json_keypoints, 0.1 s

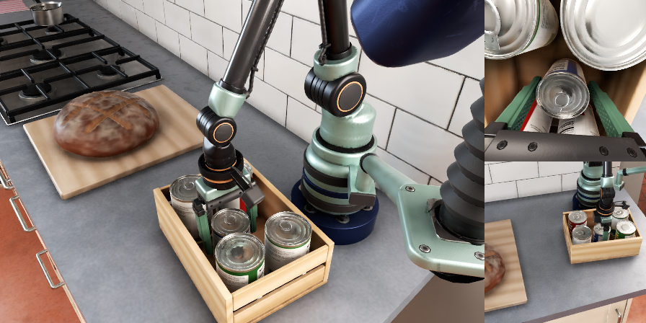R 184 148 53, -5 -4 -100, 75 66 -7, 80. Camera 66 626 571, 16 -80 -58, -98 -19 -1
{"arm": {"points": [190.1, 153.5, 173.1, 146.5, 115.5, 56.8, 221.0, 181.2, 50.0]}}

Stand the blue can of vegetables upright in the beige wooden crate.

{"arm": {"points": [190.7, 152.6, 182.1, 146.8, 114.5, 65.9, 221.2, 180.3, 58.9]}}
